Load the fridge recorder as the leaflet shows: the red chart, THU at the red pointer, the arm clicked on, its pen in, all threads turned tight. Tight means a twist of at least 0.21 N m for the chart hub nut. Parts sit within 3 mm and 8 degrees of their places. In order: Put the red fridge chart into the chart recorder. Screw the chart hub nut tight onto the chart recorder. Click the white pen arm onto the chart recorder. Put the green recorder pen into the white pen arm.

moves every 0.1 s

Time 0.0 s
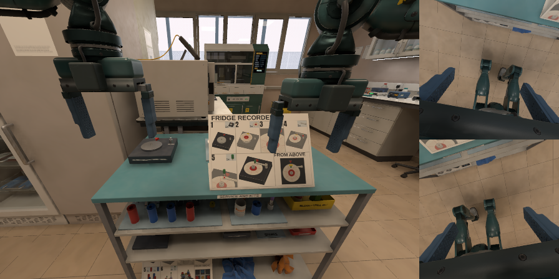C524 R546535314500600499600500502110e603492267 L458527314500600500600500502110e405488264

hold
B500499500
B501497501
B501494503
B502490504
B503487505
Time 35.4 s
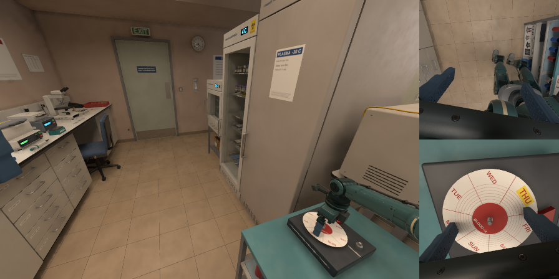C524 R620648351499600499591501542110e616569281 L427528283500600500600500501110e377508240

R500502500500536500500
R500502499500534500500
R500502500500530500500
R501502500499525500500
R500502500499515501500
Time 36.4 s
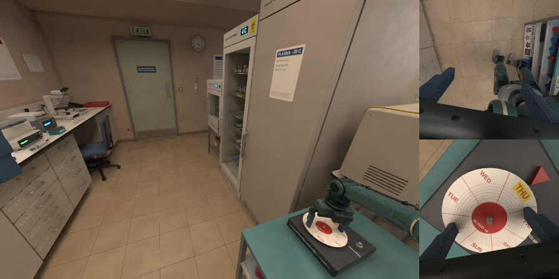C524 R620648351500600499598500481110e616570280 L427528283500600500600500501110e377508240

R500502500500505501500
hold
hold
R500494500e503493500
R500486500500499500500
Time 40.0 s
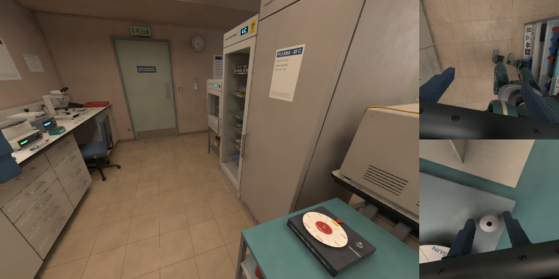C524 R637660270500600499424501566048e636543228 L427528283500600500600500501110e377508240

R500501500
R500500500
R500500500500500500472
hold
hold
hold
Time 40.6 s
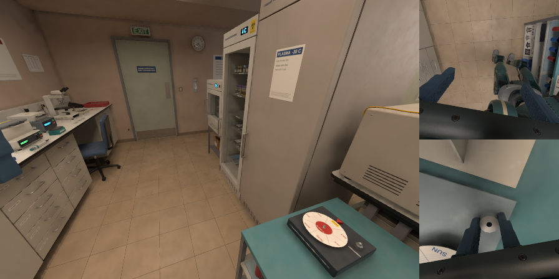C524 R637660270500600499425501566030e636543229 L427528283500600500600500501110e377508240

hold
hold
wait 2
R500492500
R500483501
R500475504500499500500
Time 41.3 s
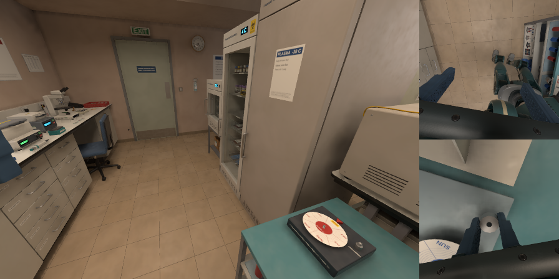C524 R637655271500600499424501565029e635541226 L427528283500600500600500501110e377508240

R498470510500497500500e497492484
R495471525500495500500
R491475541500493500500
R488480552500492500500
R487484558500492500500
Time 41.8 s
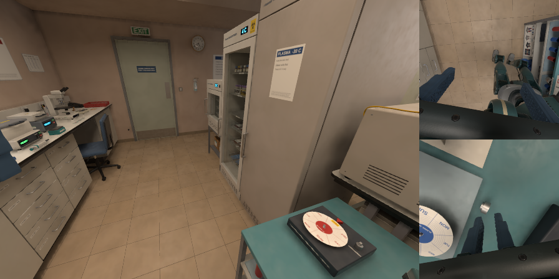C524 R632641290500600499417500556020e636542227 L427527283500600500600500501110e378507240

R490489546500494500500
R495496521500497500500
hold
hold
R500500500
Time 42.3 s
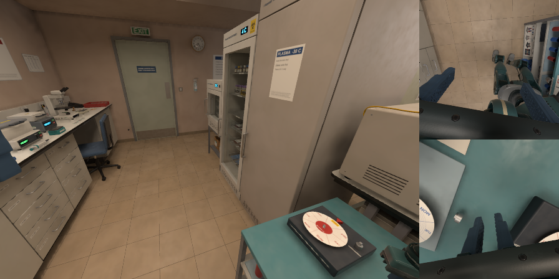C524 R630639299500600499415500553020e636546235 L427527283500600500600500501110e377507240

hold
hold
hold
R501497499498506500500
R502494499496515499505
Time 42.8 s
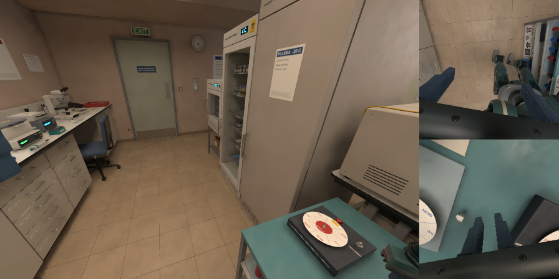C524 R631638299500600498417501555020e636546235 L427527283500600500600500501110e377507240

R506495498493527497500
R510498495491538495508
R513502494490545492500
R515506493489548490506
R516508494490548488500
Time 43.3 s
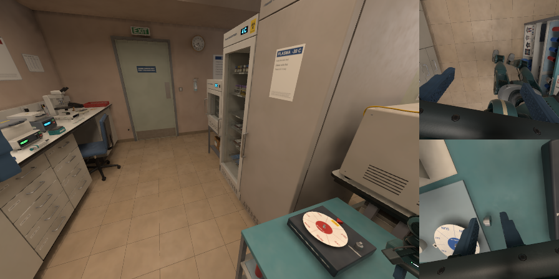C524 R637639296505597477484523596036e636550241 L427527283500600500600500501110e377507240

R516509494490547485505
R517511493490547482500
R517512493491546480505
R517512493492545478500
R516512494492543476500e492514523
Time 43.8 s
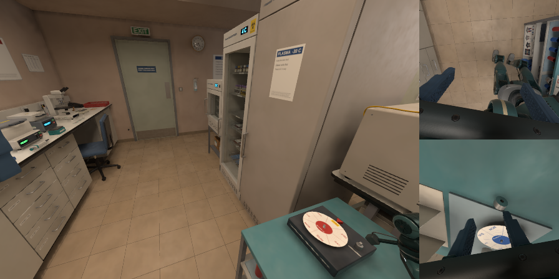C524 R646645293510589454570526566046e633558252 L427527283500600500600500501110e377507240

R513513494493540476500e491514524
R511513496494537476500e490515522
R507511496495526481500
R503507499497515488500
R501504499499507494500
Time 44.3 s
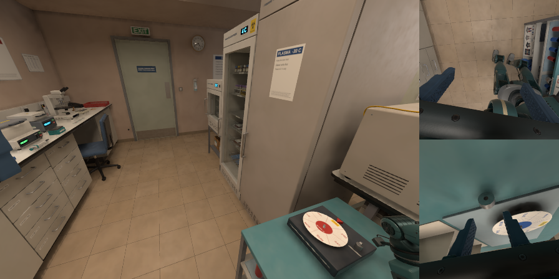C524 R651650291512580441598501521046e628565262 L427527283500600500600500501110e378507240

hold
R500500500500500500500
hold
hold
R500506500
R500512500
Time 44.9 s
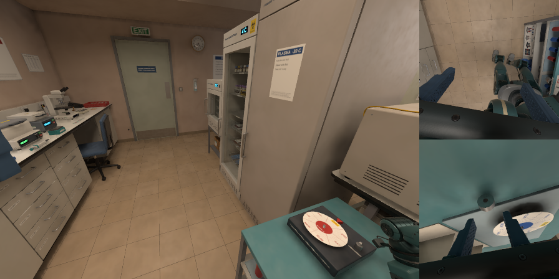C524 R651652291512580441598500520046e628566263 L427527283500600500600500501110e378507240

R500517501
R500519501
R499516500
R500511500
R500506500
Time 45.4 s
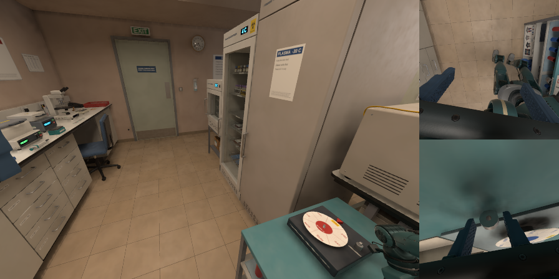C524 R651660291512580441598500520046e625571266 L427527283500600500600500501110e378507240

hold
hold
R500500500500501500474
hold
hold
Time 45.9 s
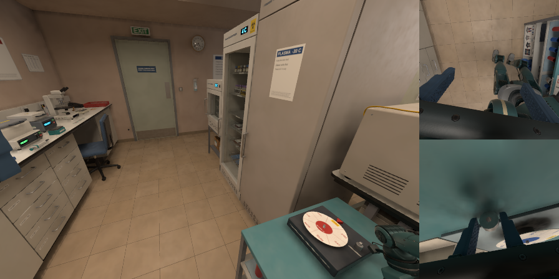C524 R650660291512580441598500519031e624571266 L427527283500600500600500501110e378507240

hold
hold
hold
hold
R500500500500500500490
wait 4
R500492500
R501484500
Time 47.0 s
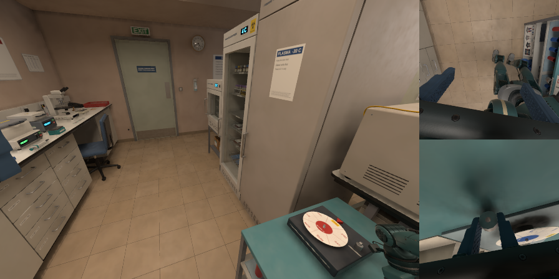C524 R650658291512580441598500520027e625571266 L427527283500600500600500501110e377507240

R501478500
R500476501500500499500
R497483505501503494500
R493493511502507488500
R488495522505513479500
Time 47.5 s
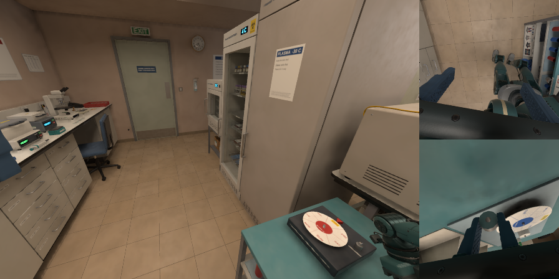C524 R649650295518579442598486512027e628566263 L427527283500600500600500501110e377507240

R484492531509518471500
R481488536514521467500e492499518
R480486539519521465500
R478486543524522465500
R477488545528522467500
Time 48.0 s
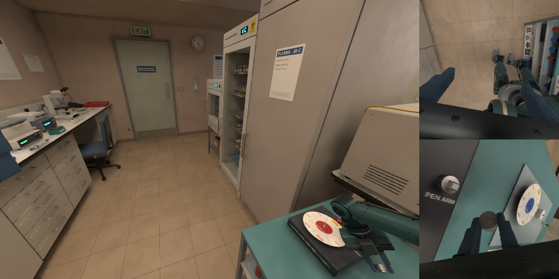C524 R638643316548576457567436462027e623566273 L427527283500600500600500501110e378507240

R477489546532521469500
R475491548537520470500
R474493548541519474500
R473493547543517478500e479508520
R475492541541514483500e481506518
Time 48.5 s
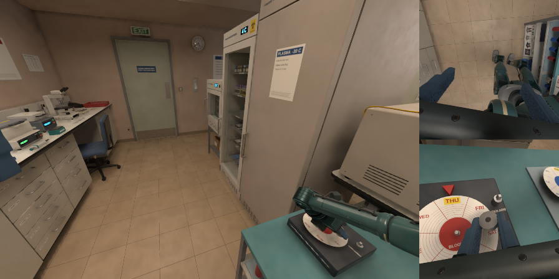C524 R623639342574566488515467407027e612571284 L427527283500600500600500501110e377507240

R477492535536511488500
R484494524526507493500
R490495514516504496500
R496497506508501498500
hold
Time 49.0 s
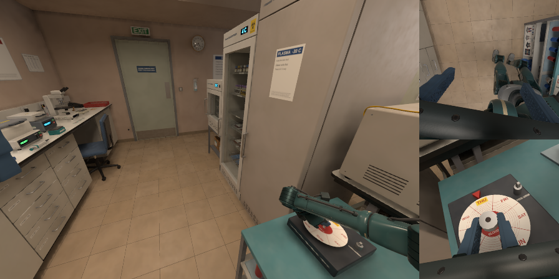C524 R617636351580560504505501400027e607574288 L427527283500600500600500501110e377507240

R500500500500500500500
hold
R501501500
R504504500
R508509500499500500500
R510511501498500500500
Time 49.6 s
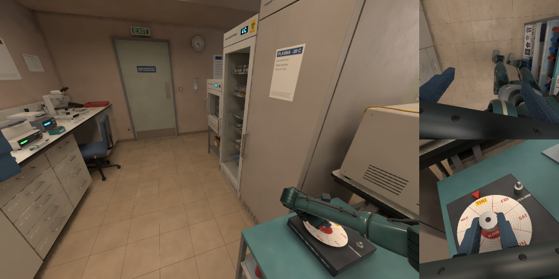C524 R618637351580560504504500400027e606574288 L427527283500600500600500501110e378507240

R509510501
R505508500
R502506500
R500504500
R500504500
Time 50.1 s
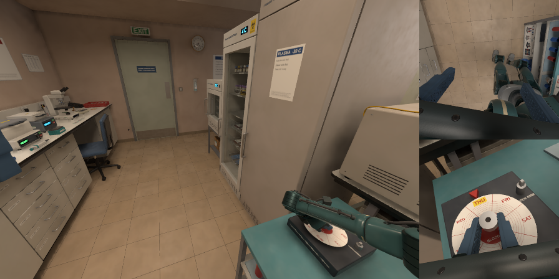C524 R621642351580560503504499400027e605576288 L427527283500600500600500501110e377507240

R500503500
R500503500
hold
hold
R504509500
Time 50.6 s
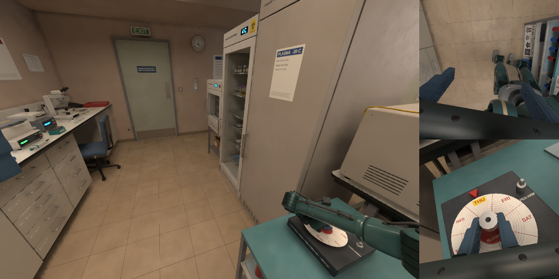C524 R622642352580560503504499400027e605577288 L427527283500600500600500501110e378507240

R508514500
R510520500
R512524500
R509523499
R502519498
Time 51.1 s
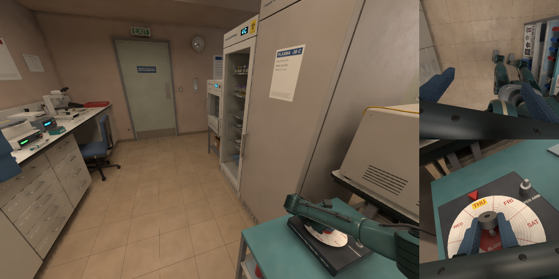C524 R625646353581558503504499400027e604579289 L427528283500600500600500501110e378508240

R501517498
R501518498
hold
hold
R501502499499500502500
R500487499499500501500e509489499
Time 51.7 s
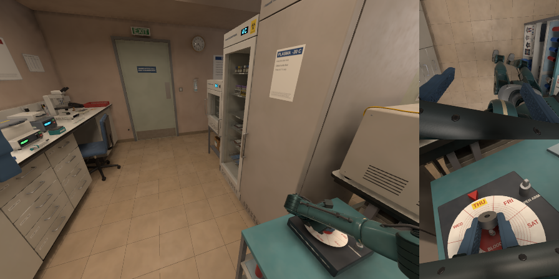C524 R625645352581559503504499400027e604578288 L427527283500600500600500501110e377507240

R500475500
R500470498498499501500
R501476490492495505500
R503484482485489511500
R507494467478483517500
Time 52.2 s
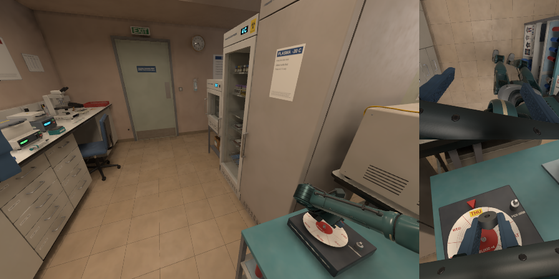C524 R626633346573568502517484403027e614570283 L427527283500600500600500501110e377507240

R509503453475478521500
R510510444476474522500
R510515441477472523500
R510518440480472523500
R510519442483471523500
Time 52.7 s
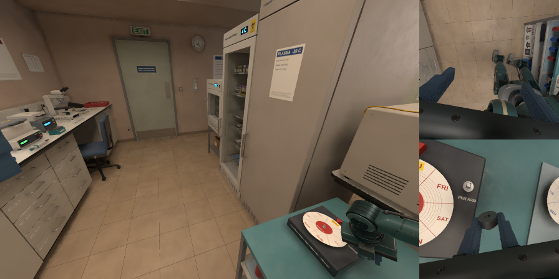C524 R632640316539592496570467437027e632559256 L427527283500600500600500501110e377507240

R509521444485470523500
R508522446488470523500
R507523454492471521500
R506523463494474519500
R503520478496481514500
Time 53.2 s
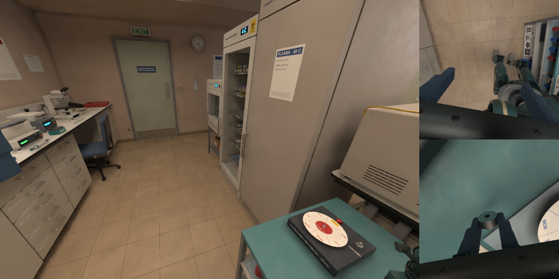C524 R635652291504599491599494486027e636549239 L427527283500600500600500501110e377507240

R501515490498487509500
R500508496
R500502499500498501500
hold
hold
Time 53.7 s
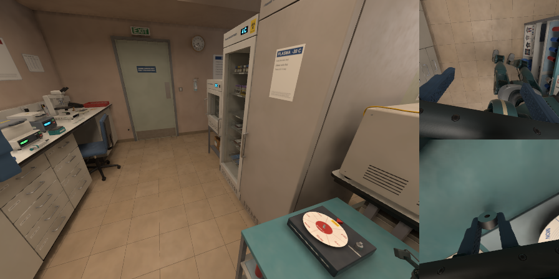C524 R635655290499599490600500495027e636550239 L427527283500600500600500501110e377507240

R500506501501500500500
R500511502502500500500
R500512501
R500510500
R500508500
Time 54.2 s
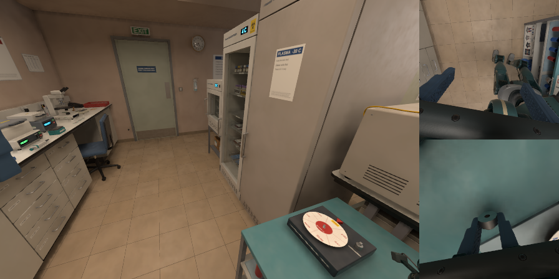C524 R635660290499600492600500495027e635552241 L427527283500600500600500501110e377507240

R500506500
R500504500
R500502500
R500501500
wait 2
R500500500500500500515
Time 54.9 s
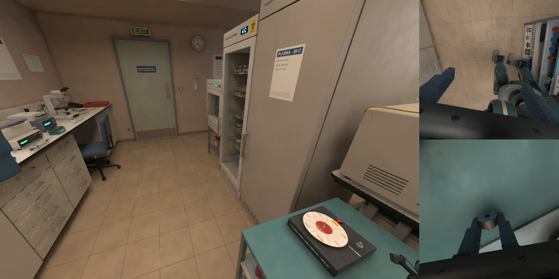C524 R635661290499600492600500495027e635553242 L427527283500600500600500501110e378507240

hold
hold
hold
hold
hold
R500500500498500500500
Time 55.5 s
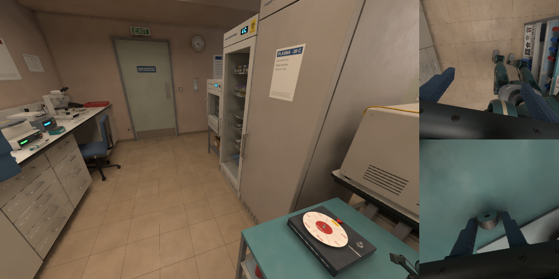C524 R635661290499600492600500495042e635553242 L427527283500600500600500501110e377507240

R500500500493500500500
R500500501486500501500
R500499501480500501500e493517531
R500499501475500501500
R500498502474500501500
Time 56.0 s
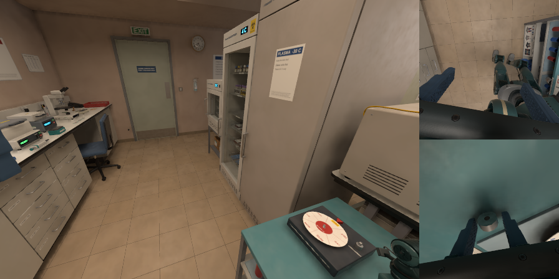C524 R636661291498593464600500495042e632560254 L427527283500600500600500501110e377507240

R499499501477500501500
R499499501483500501500
R499499500490500501500
R500500499496500500500
hold
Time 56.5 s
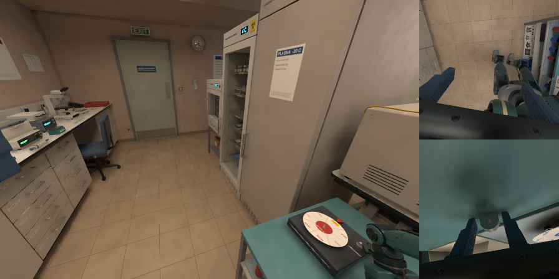C524 R635660291497580440600500495042e625569267 L427527283500600500600500501110e378507240

hold
hold
R500500500500500500478
hold
hold
hold
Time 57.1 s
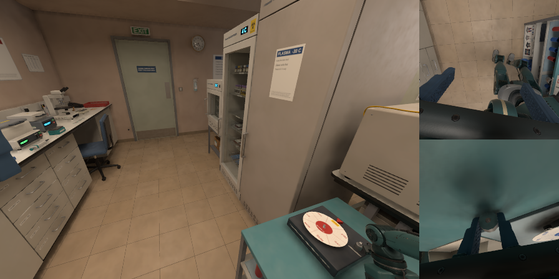C524 R635660291497580440600500495027e625569267 L427527283500600500600500501110e378507240

hold
hold
hold
R500500501500500500490
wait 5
R500492499
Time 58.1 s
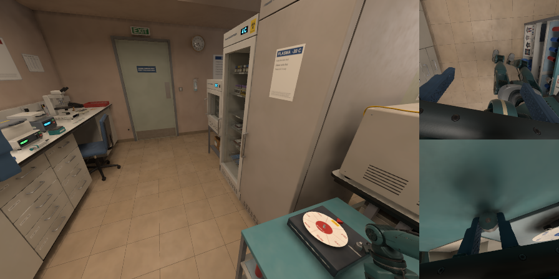C524 R635660291497580440600500495027e625569267 L427527283500600500600500501110e377507240

R500484499
R500477499
R500476501500500499500
R501480506500500494500
R501485514501502488500
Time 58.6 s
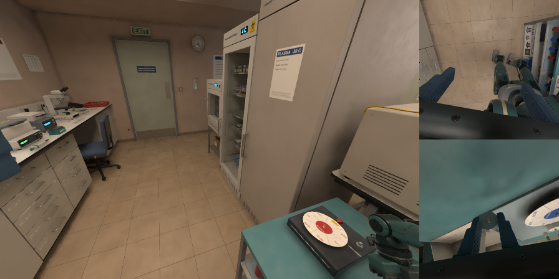C524 R636649293502580440600494495027e628563263 L427527283500600500600500501110e377507240

R501479524504504480500
R500469533507506474500
R498463539511508470500
R496462544516510469500
R494464550522512468500e492491519
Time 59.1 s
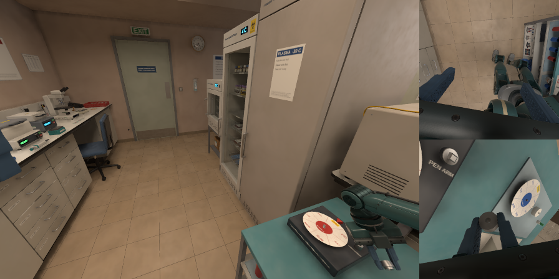C524 R635631313537582456582449474027e627559268 L427527283500600500600500501110e378507240

R491472551526515468500e488494524
R487486553532518470500
R484501552537519472500
R483515548540520475500
R483524543542521479500
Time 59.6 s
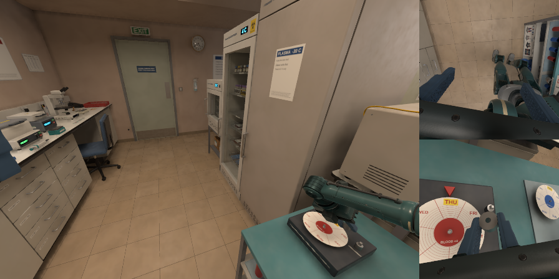C524 R628629338567573485537449422027e617561282 L427527283500600500600500501110e378507240

R484525535540519484500
R486522527535517488500e477519516
R491515517527513492500
R494507510518508495500
R498502504508504498500
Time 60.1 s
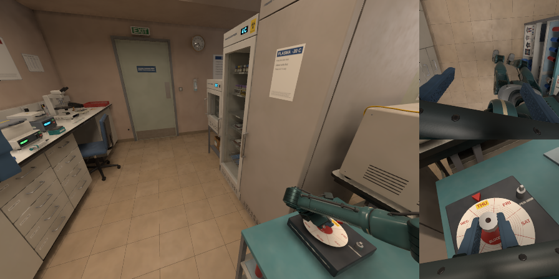C524 R621638352579561503506498400027e607570289 L427527283500600500600500501110e378507240

hold
R500501499500500500500
hold
hold
R500503499
